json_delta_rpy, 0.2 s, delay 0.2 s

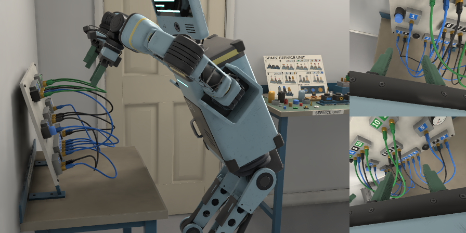R 524 -168 434, 53 32 -78, -13 -88 -45, 60. L 520 193 416, 50 -1 -87, -2 -100 0, 60. Base. Camera 611 1815 674, -22 -95 -23, -97 22 1

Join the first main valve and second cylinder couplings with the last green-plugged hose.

{"done": true}
